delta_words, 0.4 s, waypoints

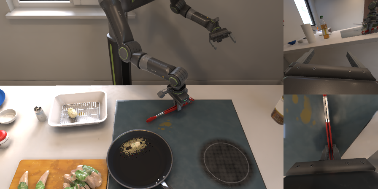R 179 828 735, 11 99 7, -51 0 86, 13. L 516 768 1199, 16 7 -98, -94 30 -14, 110. Camera 844, 0 71 70, 100 0 0

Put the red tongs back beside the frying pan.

R down 2 tipaway 0 open 40 L near 1 tipaway 0
